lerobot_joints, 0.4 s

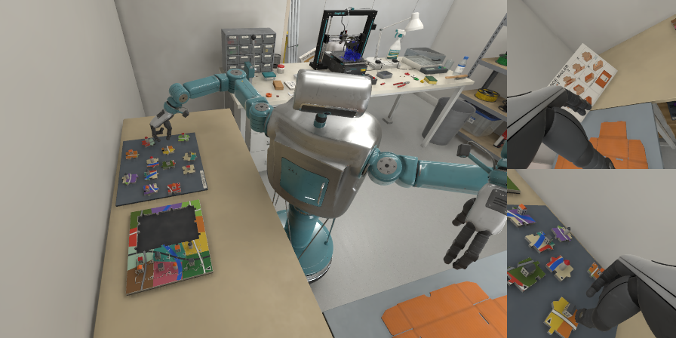R joints 99 127 -83 113 83 -54 19, 323 -632 884, 0 0 -100, 87 -49 0, 13, tips 15 27 125, 15 66 125, 6 43 74. L joints 65 107 3 115 111 -96 25, 360 421 1127, 0 0 -100, -100 0 0, 96, tips 15 12 123, 21 -106 124, 4 -106 125. Torso joints 158. Base. Camera 863 223 1578, -62 -40 -68, -58 81 5
{"right_j1.pos": 99.3, "right_j2.pos": 127.1, "right_j3.pos": -83.0, "right_j4.pos": 112.8, "right_j5.pos": 83.0, "right_j6.pos": -54.3, "right_j7.pos": 19.1, "right_grip.pos": 13, "right_thumb_x.pos": 14.6, "right_thumb_y.pos": 27.0, "right_thumb_z.pos": 124.7, "right_index_x.pos": 14.9, "right_index_y.pos": 66.2, "right_index_z.pos": 125.2, "right_middle_x.pos": 6.3, "right_middle_y.pos": 42.9, "right_middle_z.pos": 73.9, "left_j1.pos": 64.9, "left_j2.pos": 106.6, "left_j3.pos": 2.6, "left_j4.pos": 115.3, "left_j5.pos": 111.2, "left_j6.pos": -96.0, "left_j7.pos": 25.1, "left_grip.pos": 100, "left_thumb_x.pos": 15.1, "left_thumb_y.pos": 12.0, "left_thumb_z.pos": 123.1, "left_index_x.pos": 21.2, "left_index_y.pos": -105.7, "left_index_z.pos": 124.2, "left_middle_x.pos": 4.1, "left_middle_y.pos": -106.2, "left_middle_z.pos": 125.3, "t1.pos": 158.0, "forward.pos": 0.0, "left.pos": 0.0, "turn_left.pos": 0.0}

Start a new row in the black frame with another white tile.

{"right_j1.pos": 99.2, "right_j2.pos": 127.0, "right_j3.pos": -84.4, "right_j4.pos": 112.8, "right_j5.pos": 82.2, "right_j6.pos": -53.0, "right_j7.pos": 19.5, "right_grip.pos": 13, "right_thumb_x.pos": 14.8, "right_thumb_y.pos": 26.6, "right_thumb_z.pos": 124.7, "right_index_x.pos": 14.7, "right_index_y.pos": 65.9, "right_index_z.pos": 125.1, "right_middle_x.pos": 6.4, "right_middle_y.pos": 43.1, "right_middle_z.pos": 73.8, "left_j1.pos": 64.8, "left_j2.pos": 106.6, "left_j3.pos": 2.6, "left_j4.pos": 115.3, "left_j5.pos": 111.2, "left_j6.pos": -96.0, "left_j7.pos": 25.1, "left_grip.pos": 100, "left_thumb_x.pos": 15.1, "left_thumb_y.pos": 12.0, "left_thumb_z.pos": 123.1, "left_index_x.pos": 21.2, "left_index_y.pos": -105.7, "left_index_z.pos": 124.2, "left_middle_x.pos": 4.1, "left_middle_y.pos": -106.2, "left_middle_z.pos": 125.3, "t1.pos": 158.0, "forward.pos": -0.1, "left.pos": -0.1, "turn_left.pos": 0.0}
